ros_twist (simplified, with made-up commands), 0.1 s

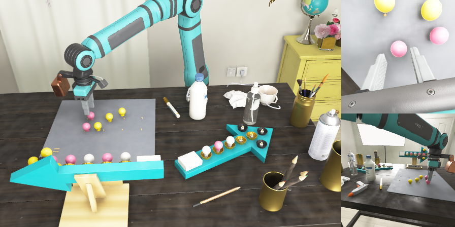R 652 -290 59, 0 0 -100, 98 18 0, 40. Camera 1551 369 834, -75 -27 -60, -33 94 0

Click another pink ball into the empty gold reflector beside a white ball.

twist: {linear: {x: 0.000, y: 0.000, z: 0.000}, angular: {x: 0.00, y: 0.00, z: 0.00}}
gripper: {position: 0.040}
